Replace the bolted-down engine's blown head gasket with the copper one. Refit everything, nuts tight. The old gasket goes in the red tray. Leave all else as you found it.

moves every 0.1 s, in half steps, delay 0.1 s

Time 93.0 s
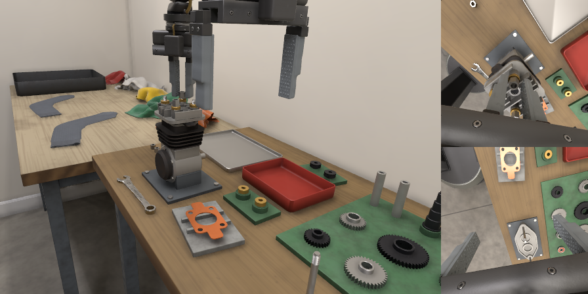C521 R512522341500600500584500554110e506430283 L484538417500600500590500456021e442436450

L501500502500618500500
L499498503500618500500e497490493
L498500501500620500500e498500501
L500500500498618501500e498500501
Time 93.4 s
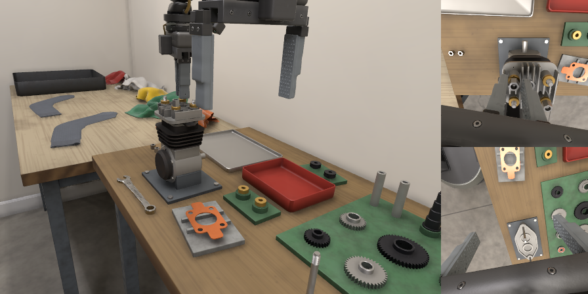C521 R512522341500600500584500554110e506430283 L484538417500600500523501403021e441432447

L500500500500618500500e501502502
L500498500500618500500
L500500500500620500500e500500500
L500500500500620500500
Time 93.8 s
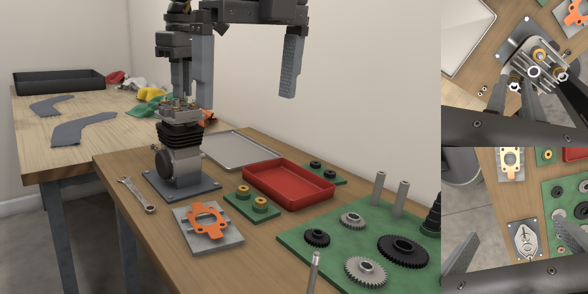C521 R512522341500600500584500554110e506430283 L484538417500600500441500420021e441432446

L500500500500620500500e500504504
L500498500500618500500
L500500500500620500500e500502504
L498500501500610500500
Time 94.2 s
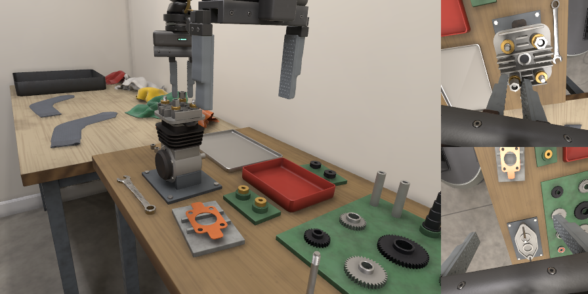C521 R512522341500600500584500554110e506430283 L484538417500600500400500494021e441432446

L498500501500570500500
L500500500500526500500
L500500500
hold
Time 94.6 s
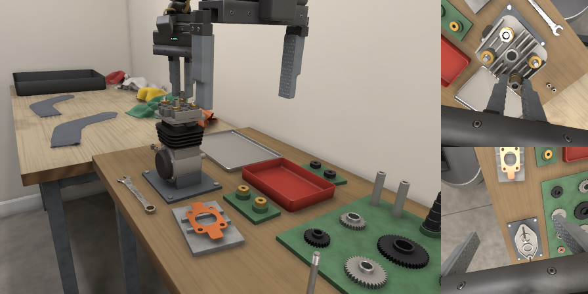C521 R512522341500600500584500554110e506430283 L484538417501600500411500545021e440431446

L498500501500500500479
hold
hold
hold
L500500500500492500500
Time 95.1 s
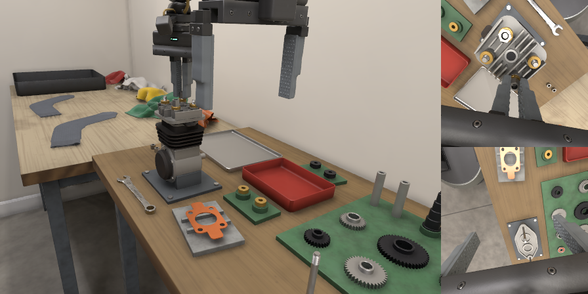C521 R512522341500600500584500554110e506430283 L484538417500600500411500546012e440431446

L500498500500452500500
L500498500500408500500
L500498500500386500500
L500498500500382500500
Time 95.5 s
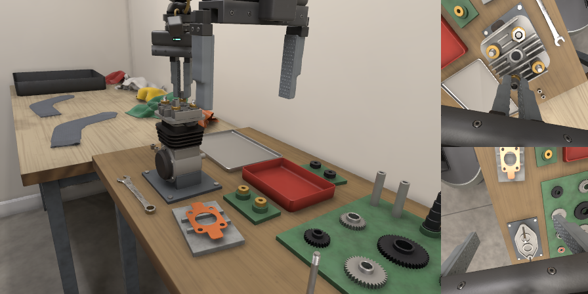C521 R512522341500600500584500554110e506430283 L484538417500600500401500513012e441433448

L500498500500382500500
L500498500500382500500
L500498500500380500500e503520516
L500498500499382498500
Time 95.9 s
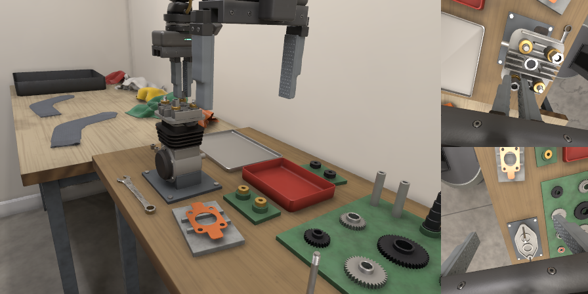C521 R512522341500600500584500554110e506430283 L484538417500600500426500433012e442439452

L500498500499382498500
L500498500500382500500
L500498500500380500500
L499498498500380500500e504520509
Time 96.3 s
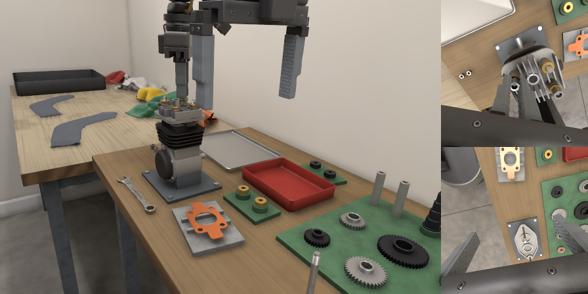C521 R512522341500600500584500554110e506430283 L484538417500600500504500400012e443444456

L499498498500380500500
L499498498500382500500e501504502
L499498498500382500500e500500500
L499498498500382500500e501498497
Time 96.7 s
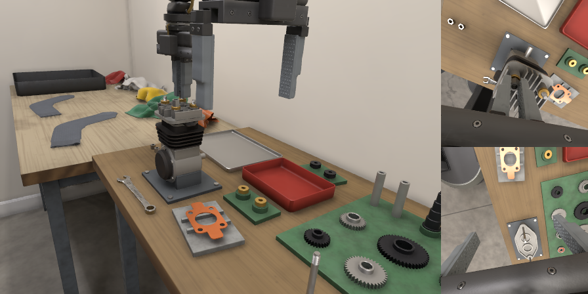C521 R512522341500600500584500554110e506430283 L484538417500600500579500439012e443447458

L499498498500382500500e500500500
L499498498500382500500e500500500
L499498498500382500500e499496498
L501498497500380500500
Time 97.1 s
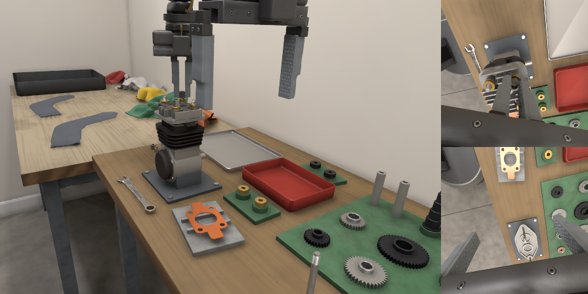C521 R512522341500600500584500554110e506430283 L484538417500600500598500521012e443447458

L501498497500382500500e499496498
L502498499500384500500
L502498499500382500500e502508504
L502498499500388500500e500498500
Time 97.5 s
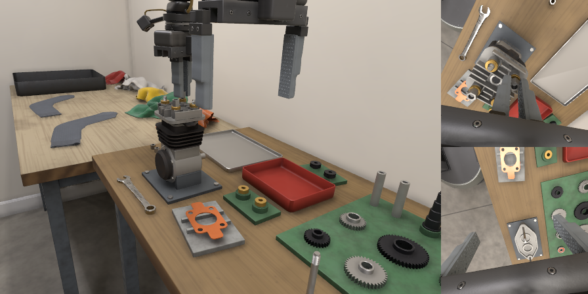C521 R512522341500600500584500554110e506430283 L484538417500600500548500588012e443448458

L502500499500428500500
L502500499500472500500
hold
hold
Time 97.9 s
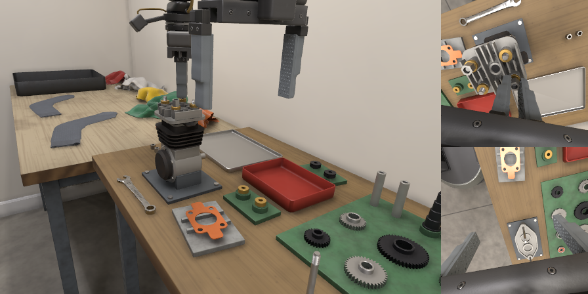C521 R512522341500600500584500554110e506430283 L484538417500600500496500600012e443448458

L502500499500500500510
L502500499500500500509
hold
L500500500500502500500
L498500501500510500500
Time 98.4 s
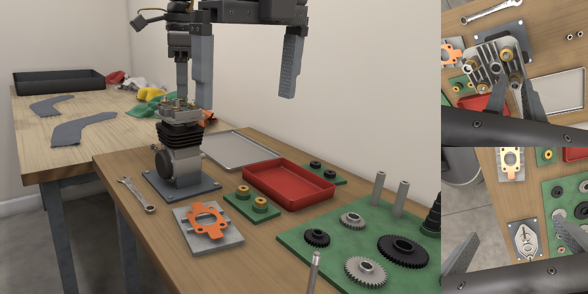C521 R512522341500600500584500554110e506430283 L485538417500600500495500600021e443448458

L498498501500550500500e496484495
L500498500500592500500
L500500500500614500500
L500500500500618500500e495474487
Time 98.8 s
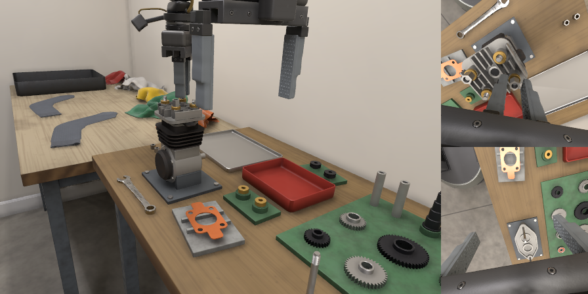C521 R512522341500600500584500554110e506430283 L484538417500600500529500596021e443446457

L498500501500620500500
L498498501500618500500
L500500500500618500500e496474484
L500500500500618500500
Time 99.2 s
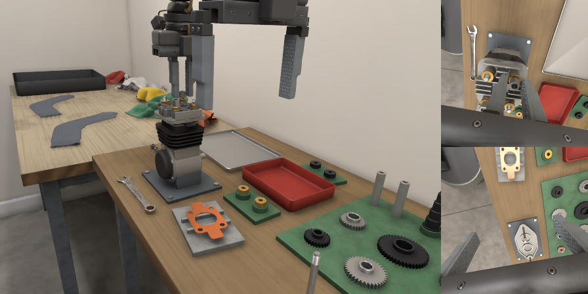C521 R512522341500600500584500554110e506430283 L484538417500600500592500539021e442441454

L500500500500620500500
L500500500500618500500e494474481
L500500500500620500500
L500498500500620500500
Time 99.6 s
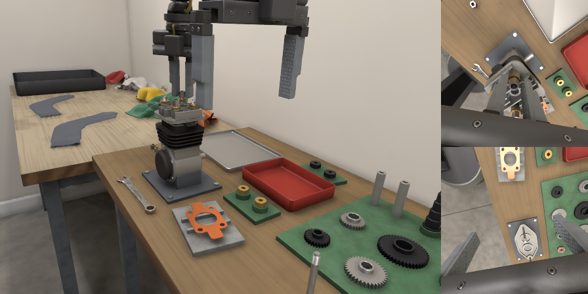C521 R512522341500600500584500554110e506430283 L484538417500600500589500455021e441435450

L498498501500618500500e496488491
L498500501500618500500
L500500500500620500500e499498498
L500498500500618500500
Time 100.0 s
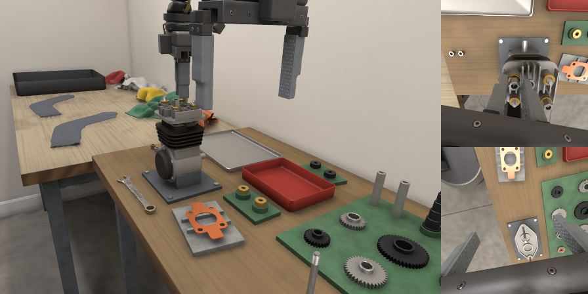C521 R512522341500600500584500554110e506430283 L484538417500600500522500402021e441432447

L500500500498618501500e500502504
L500500500500618500500e500502504
L500500500500618500500e500504506
L500500500500618500500
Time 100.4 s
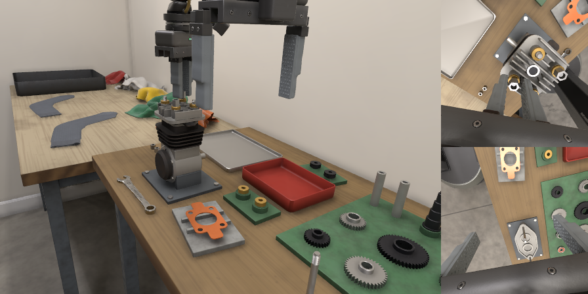C521 R512522341500600500584500554110e506430283 L484538417500600500439500420021e441432447

L500500500500620500500e499498498
L500498500500620500500e500502504
L500498500500618500500
L499500503500610500500e500504504
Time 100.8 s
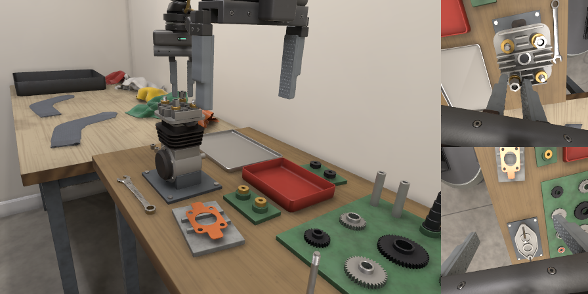C521 R512522341500600500584500554110e506430283 L484538417500600500400500495021e441432447

L498500501500572500500
hold
hold
hold
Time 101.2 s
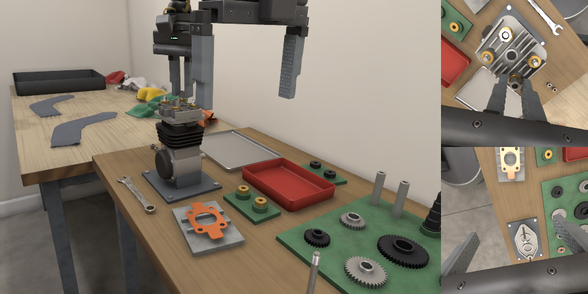C521 R512522341500600500584500554110e506430283 L484538417501600500411500546021e440432447

L500500500500500500479
hold
hold
hold
hold
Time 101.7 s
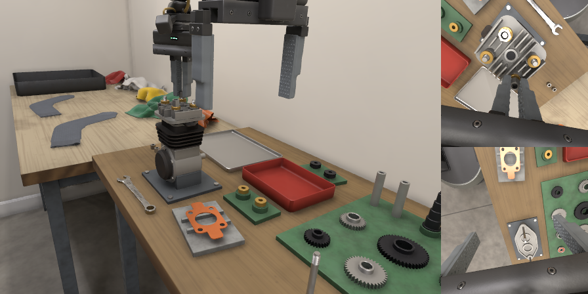C521 R512522341500600500584500554110e506430283 L484538417500600500411500546012e440432447

hold
L500500500500474500500
L500500500500428500500
L500500500500392500500
L500500500500382500500
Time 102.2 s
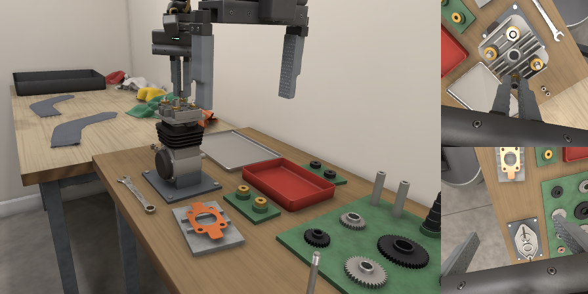C521 R512522341500600500584500554110e506430283 L484538417500600500403500524012e441434448

L500500500500382500500
L502500499500382500500
L502500499500380500500
L502500499499380498500
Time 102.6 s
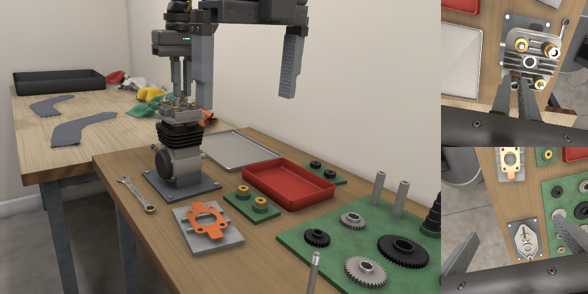C521 R512522341500600500584500554110e506430283 L484538417500600500419500441012e442439453

L502500499499380498500
L502500499500380500500
L502500499500382500500e504520509
L502500499499382498500
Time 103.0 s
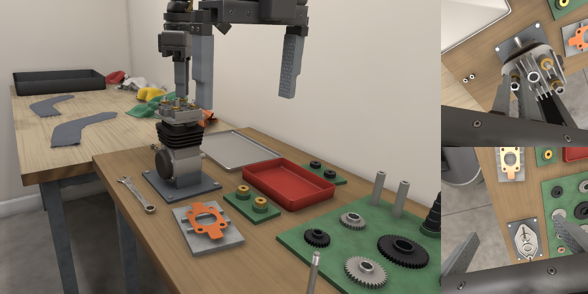C521 R512522341500600500584500554110e506430283 L484538417499600500494500400012e443445456

L502500499500382500500e500504504
L500500500500382500500
L500500500502380499500e500498500
L500500500500380500500e499496498
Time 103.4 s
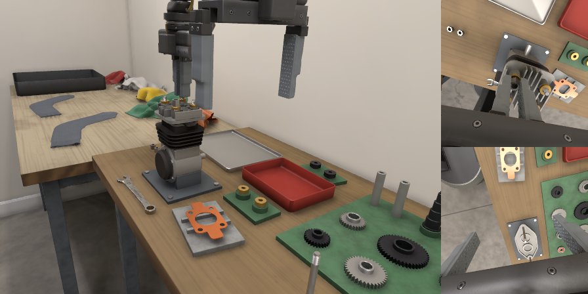C521 R512522341500600500584500554110e506430283 L484537417500600500572500430012e443448458

L500500500500380500500e500500500
L500500500500380500500e501498497
L500500500500380500500
L500500500500382500500e501500497
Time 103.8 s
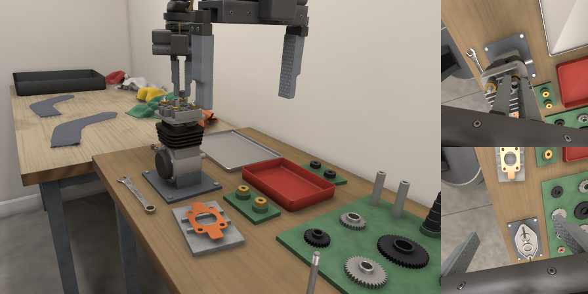C521 R512522341500600500584500554110e506430283 L484537417500600500599500511012e443447458

L500500500500382500500e499498498
L500500500500382500500e500496496
L500500500500380500500e500500500
L500500500500380500500
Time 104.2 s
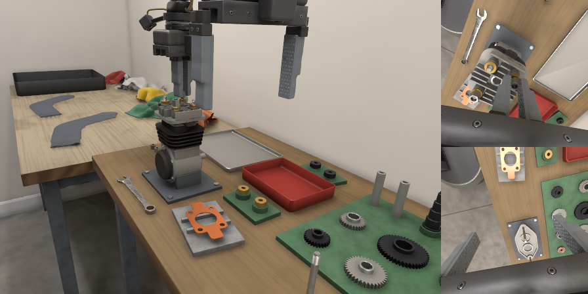C521 R512522341500600500584500554110e506430283 L484537417500600500555500583012e443447458

L500500500500408500500
L500500500500454500500
L500500500500488500500
hold
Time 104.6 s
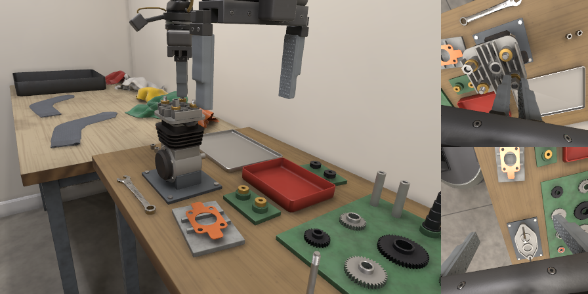C521 R512522341500600500584500554110e506430283 L484537417500600500495500600012e443450459

hold
L500500500500500500510
L500500500500500500509
hold
hold
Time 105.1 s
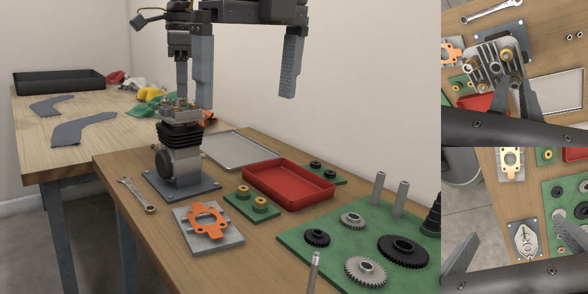C521 R512522341500600500584500554110e506430283 L484537417500600500494500600022e443450459

L500500500500526500500
L500500500500572500500e497480493
L499500498500606500500
L499498498500618500500
